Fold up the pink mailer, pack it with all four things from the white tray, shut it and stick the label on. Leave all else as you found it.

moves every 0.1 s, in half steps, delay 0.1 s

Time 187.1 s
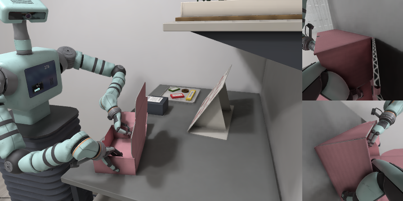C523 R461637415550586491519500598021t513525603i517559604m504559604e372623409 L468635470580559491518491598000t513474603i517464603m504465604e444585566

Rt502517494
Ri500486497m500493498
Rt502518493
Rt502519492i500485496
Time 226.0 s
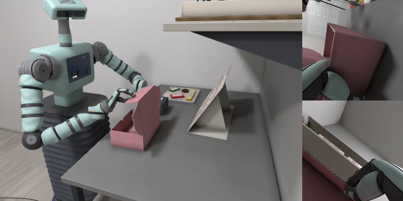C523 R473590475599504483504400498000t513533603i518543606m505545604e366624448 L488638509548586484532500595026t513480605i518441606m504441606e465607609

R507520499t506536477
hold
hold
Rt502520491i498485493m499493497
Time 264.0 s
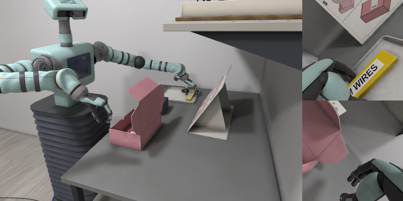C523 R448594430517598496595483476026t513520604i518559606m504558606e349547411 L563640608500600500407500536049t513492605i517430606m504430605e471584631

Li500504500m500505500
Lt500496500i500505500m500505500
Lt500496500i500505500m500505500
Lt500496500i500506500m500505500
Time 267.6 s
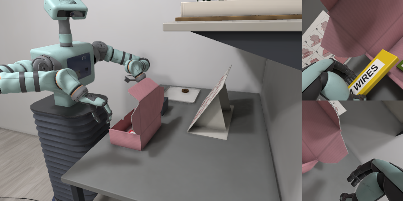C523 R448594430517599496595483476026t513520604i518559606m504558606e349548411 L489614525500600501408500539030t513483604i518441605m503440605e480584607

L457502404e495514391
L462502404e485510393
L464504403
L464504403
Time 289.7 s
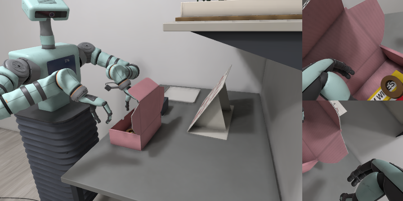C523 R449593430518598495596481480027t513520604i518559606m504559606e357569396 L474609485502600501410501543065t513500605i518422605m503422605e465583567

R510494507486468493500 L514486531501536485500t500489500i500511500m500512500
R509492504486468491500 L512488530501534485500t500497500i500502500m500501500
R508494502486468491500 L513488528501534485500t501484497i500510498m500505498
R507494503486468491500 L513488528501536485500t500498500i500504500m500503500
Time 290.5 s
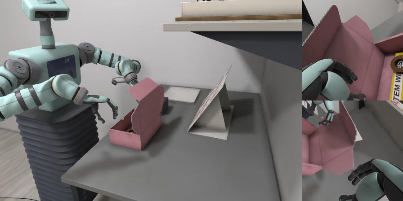C523 R454592430534593488591471530032t513517604i518562606m504561606e353570396 L481605497525597495447517583027t513479604i518441605m503438605e465582591

R508494502486470491500 L513486528500536487500
R508492502486470491500 L515488529500536487500
R508494502486468491500 L515488529501534485500
R507494503486468493500 L515488529501534485500
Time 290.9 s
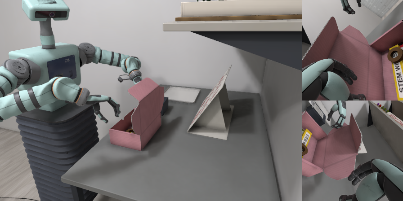C523 R456591431543590488579470554032t513517604i518562606m504561606e353569396 L485602503533594488474521594032t512483604i518438605m503438605e463578603

R509494504486468493500 L515488529502534486500
R510494503486468491500 L515488529502534486500
R508494502486468491500 L515488529501536485500
R508494502486468491500 L515488529501536485500
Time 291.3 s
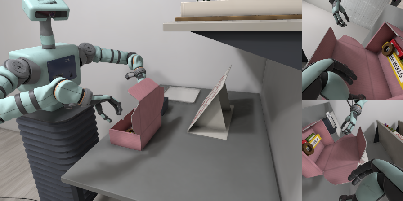C523 R459590431551586490561472574032t513517604i518562606m504561606e355570396 L488600509539590480501521598032t512483604i518438605m503438605e461573612

R508494502486470493500 L515486529501536485500
R508494502486470493500 L517486528501536485500
R508494502486468491500 L517488528502534483500
R508494502486468491500 L516488527502534483500
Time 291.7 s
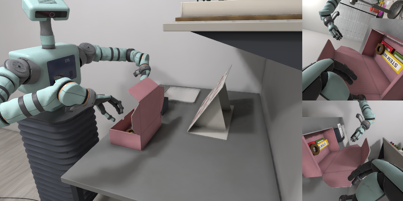C523 R461589431558582495540477589032t513517604i518562606m504561606e359573397 L492598515542585469530519594032t512483604i518438605m503438605e459568618

R508494502486468493500 L516486527501536485500
R509494500486470493500 L517488526502536486500
R509494500488470492500 L517488526503536484500
R509496500488470492500 L518486527502536483500
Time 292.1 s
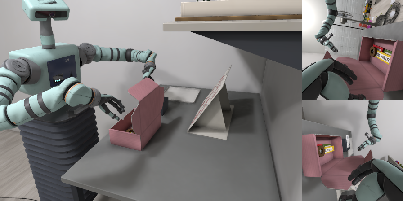C523 R464588431563578501516485598032t513517604i518562606m504561606e365575399 L496595521543581459555513582032t512483604i518438605m503438605e457569620

R509494500486470493500 L519486525501534485500
R508494502486468493500 L520486523502534486500
R508494502486468491500 L521484521502534486500
R509494500486470491500 L523484518501534485500
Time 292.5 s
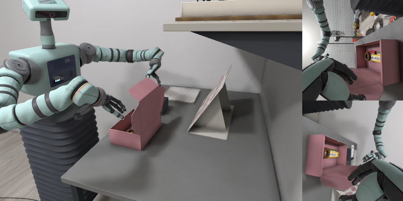C523 R466588432566574510491495599032t513517604i518562606m504561606e372575401 L501593526539576449576504564032t512483604i518438605m503438605e459570618

R509494500486470493500 L524484516501534485500
R509492500486470493500 L524482509503536484500
R509492500486470493500 L525482503503534484500
R511492501486470491500 L522482491501534485500
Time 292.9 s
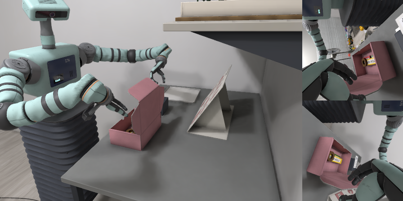C523 R469587432567572518468506594032t513517604i518562606m504561606e380573404 L506590529533573439591494541032t512483604i518438605m503438605e462569611

R511492501486470491500 L518484480501534485500
R512492499486470493500 L517486468503534484500
R511494501487472494500 L516486461502532486500
R506496501493482497500 L509490473502518492500
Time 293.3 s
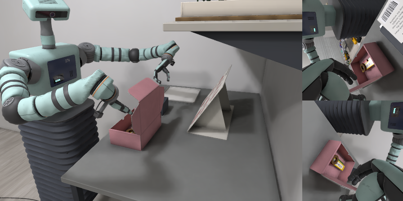C523 R472586432566570527447518583032t513517604i518562606m504561606e388570407 L511587524523570432597483516032t512483604i518438605m503438605e468565598

R500496500
L496496503501500498500
hold
hold
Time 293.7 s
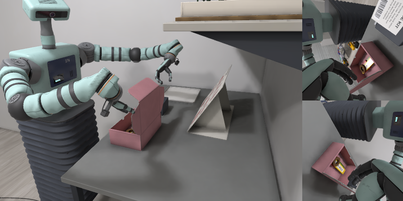C523 R473586432565570530441521578032t513517604i518562606m504561606e391568409 L513586521520570431598479507032t512483604i518438605m503438605e469563592

hold
L498498499
L497498496
R499498502
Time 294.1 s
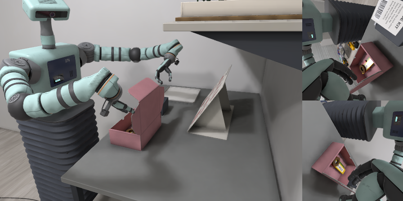C523 R473586432565570530441521578032t513517604i518562606m504561606e391568409 L513586521520570431597479507032t512483604i518438605m503438605e469563592

L496496498
hold
hold
R504518515 L492518489
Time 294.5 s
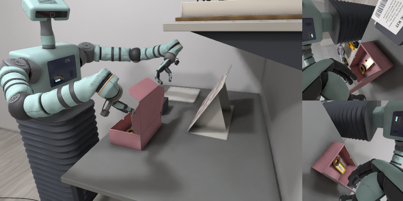C523 R473586432565570530441521578032t513517604i518562606m504561606e391568409 L513586520520570431597479507032t512483604i518438605m503438605e469563592

R513538528500498500500 L484538479498498499500
R518544533 L482544473
R516540532499498497500 L483542474500498500500
R507522519 L487524485
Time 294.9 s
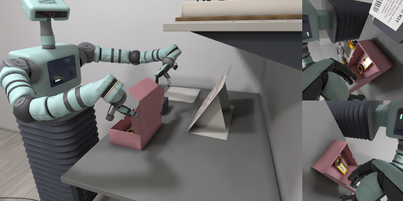C523 R476593437565570531440521577032t513517604i518562606m504561606e393572411 L510593516521569431597479508032t512483604i518438605m503438605e469569591

R499504506 L493504497
R496498503500500500500
hold
R497496501
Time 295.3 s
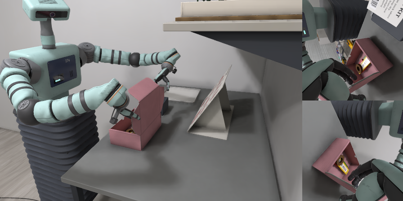C523 R477596439565569531440522577032t513517604i518562606m504561606e394575413 L509596514521570431597479509032t512483604i518438605m503438605e468571590

hold
hold
R497494501 L496496503
hold
hold
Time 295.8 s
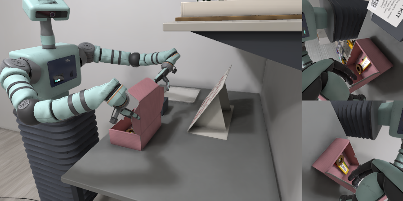C523 R477596439565569531440522577032t513517604i518562606m504561606e394575413 L509596514521570431597479509032t512483604i518438605m503438605e468571591

hold
Rt500503500i500496500m500496500 Lt500498500i500502500m500502500
Rt500505500i500494500m500494500 Lt500496500i500504500m500504500
Rt500505500i500494499 Li500504500
Rt500504500i500493499m500494499 Lt500496500i500504500m500504500
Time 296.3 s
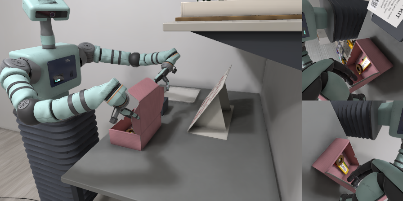C523 R477596439565569531440522577025t513520604i518557606m504557606e394574413 L509596514521570431597479509027t512481604i518441605m503441605e468571591

Rt500504500i500495500m500494500 Lt500497500i500504500m500504500
Rt500504500i500496500 Lt500497500i500504500m500504500
Rt500504500i500496500m500495500 Lt500497500i500504500m500504500
Rt500504500i500495500m500494499 Lt500497500i500504500m500504500
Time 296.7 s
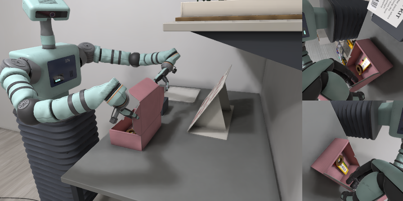C523 R477596439565569531440522577014t513524604i518551605m504551606e394574413 L509596514521570431597479509019t513477604i518446605m504445605e468571591

Rt500504500m500494499 Lt500497500i500504500m500504500
Rt500501500i500495500m500499499 Lt500496500i500505500m500504500
Rt500499500i500495500 Lt500496500i500505500m500504500
Rt500501500m500499499 Lt500496500i500505500m500505500
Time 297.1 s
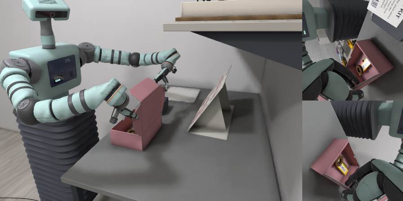C523 R477596439565569531440522577008t513527605i518546606m504548606e394574413 L509596514521570431597479509010t513473604i518451605m504450605e468571591

Rt501516495i499492496m500493498 Lt500496500i500505500m500505500
Rt504531485i498483490m500489495 Lt500501500i500505500m500499500
Rt506538477i498477484m500486492 Lt501486495i499509496m500505497
Rt505533479m501486492 Lt504472486i498517490m501510494
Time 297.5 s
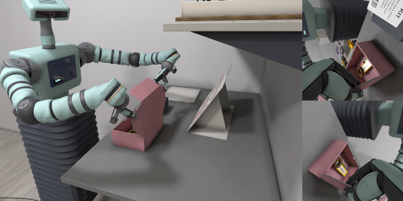C523 R477596439565569531440522577000t513532603i518543604m504546605e394574413 L509596514521570431597479509005t513472604i518456606m503452606e468571591

Rt505533480 Lt506463477i498523484m501513492
Lt506466479i498522486
Ri498478487 Lm499512494
hold
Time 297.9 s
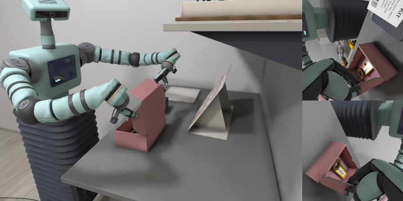C523 R477596440565569531440522577000t511533603i517542604m501545604e394574413 L509596514521570431597479509000t512467603i518458604m507455603e468571591

R496496500500504500500 L496498503498496499500
R488496507504516500500 L487498505497484501500
R479496512508530502500 L477496507497470505500
R477496516510536503500t507533479i498479486m503486492 L473496505496464509500e485514550
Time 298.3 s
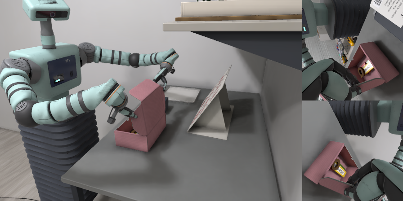C523 R476596440567569528446520582000t511532603i518541604m501545604e392576412 L508597515526569432597480517000t512467603i518458604m507455604e468572593

R479496516510538503500 L474496503496464509500t507467479m497512494
R481496517510538503500 L474498503496464509500
R482498518510536503500 L473498500496462509500
R482500523510536503500 L472498498496462509500
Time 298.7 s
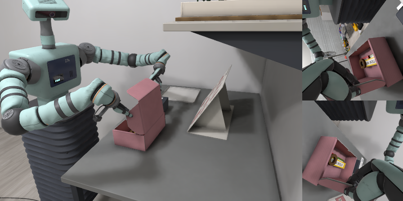C523 R472596444571569513470513595000t512533603i518541604m505546605e382581408 L503597515538570439590488543000t511467603i517459604m501454605e464575604

R482500524509538504500 L470498497496462509500
R485500526509536504500 L469496494496462509500
R490498526507536503500 L472496489498464508500
R493498528505538503500 L476498486499464506500
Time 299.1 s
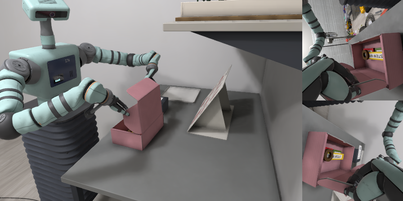C523 R469596448570571498497505600000t512533603i518541604m506545604e376584405 L497597514550571450575494566000t512467603i517458604m501455605e460576612

R494500531504536500500 L474500485496464503500
R491506533503532495500 L469504485492466498500m503510494
R487510536501528489500 L465508485490472493500
R482516533497524483500 L460514490489478486500
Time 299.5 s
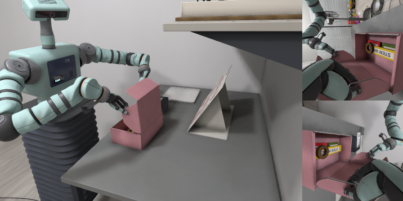C523 R467597454569570482523503597000t512533603i518542604m505544604e374585405 L492598511561570462555498584000t513466603i517457604m503457604e459575615

R479522530493518477500 L461520494486482478500
R474528525490514471500 L463526502484486473500t505469480i498524485
R473532520490512466500 L467530509483488472500
R472536513488508465500t506531481m499487492 L471534510482492469500
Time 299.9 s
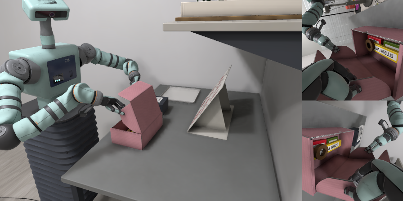C523 R463602460578554469536501593000t513534602i518542604m505544604e368597409 L485602511576554464544499590000t515465602i518456605m504457604e454586617

R473538509487506467500 L474536512482494467500
R474542508486504469500 L476538513485496466500
R477542507485502471500 L479538512488498470500
R485528504489502481500 L488524507492498480500t504470481i498525484m500510494
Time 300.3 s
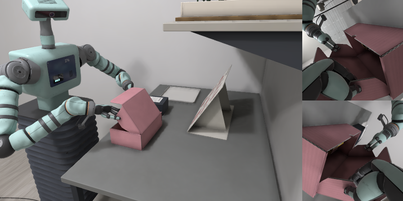C523 R458609462588530463539499592000t513534602i517543604m504544604e353612419 L479610513587530461541501591000t514465602i518456605m504456604e438604620

R494512499
R499506497498500499500 L502500501501498498500
hold
hold
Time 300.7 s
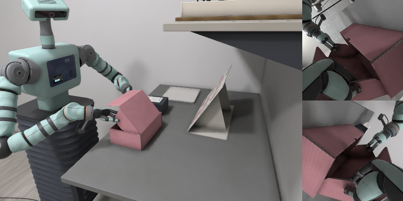C523 R456611463589523462539499592000t513534602i517543604m504544604e348616423 L479612514589524461540500592000t513465602i517456605m501456604e431609621

L497496501t503476488i499519489m503508495
L497496501500500500500t501491497i500507497m501503499
Lt500501500i500499500m499500500
Li500498500m498499500
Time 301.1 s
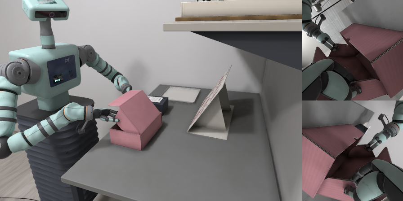C523 R456611463589523462539499592000t513534602i517543604m504544604e347616423 L479612514589524461540500592000t513467603i518456605m502456604e431609621

Lt500501499i500498500m499498500
Lt500501499i500498500m499497500
Lt500505500i500493500m499493500
Lt500509501i500490500m500490500
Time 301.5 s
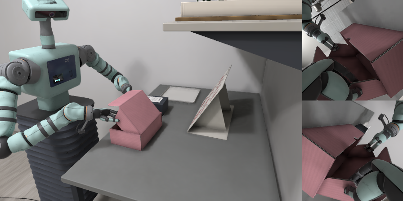C523 R456611463589523462540499592000t513534602i517543604m504544604e347616423 L479612514589524461540500592004t513470603i518453605m501453604e431609621

Lt499510502m501492501
Lt499505501m502495501
L495498502t500501501m502498501
L475498510m502499500
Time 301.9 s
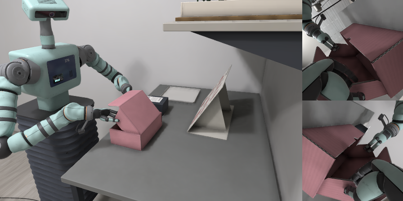C523 R456611463589523462539499592000t513534602i517543604m504544604e347616423 L478612514589524461540500592022t513479604i518444605m502444605e431609621

L455496520t500499500
L446496525
L448496524
L469496514
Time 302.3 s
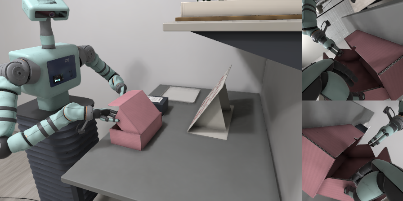C523 R456611463589523462539499592000t513534602i517543604m504544604e347616423 L469612518589524461540500592022t513478604i518444605m503443605e424611625

Rt505530482i498477485m501487491 L489498504
hold
hold
L518492542t500504500i500496500m500496500
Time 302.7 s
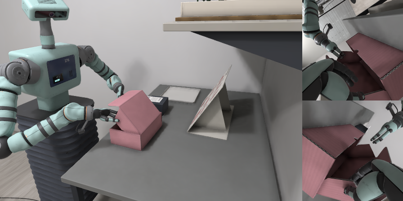C523 R456611463589523462539499592000t513534602i517542604m503543604e347616423 L467612519589524461540500592022t513478604i518444605m503443605e421611626

L537486580499498502500t500509500i500490500m500491500
L543478572498492513500t500514500i500486500m500486500
L544470543499486524500t500517500i500483500m500484500
L542462523499482530500t500516500i500485500m500485500
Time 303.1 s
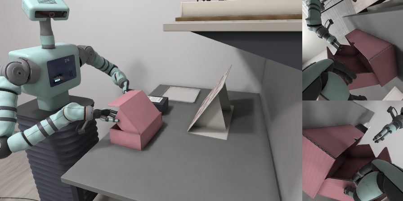C523 R456611463589523462540500592000t513534602i517542604m503543603e347616423 L474609532589530465536503593044t513488604i518432605m503432605e421599637

L537456511498480532500m500490500
R499500497 L529450505498480532500
L521444499498482532500
L508442488500482533500
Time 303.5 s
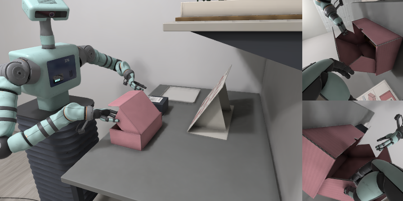C523 R456611463589524462540500592000t513534602i517542604m503543603e348616423 L482600535583551476520512597069t513502604i518420605m503420605e431590638

L498444477500480533500
L490452471499480530500
L485458466499482530500
L490462460498482532500
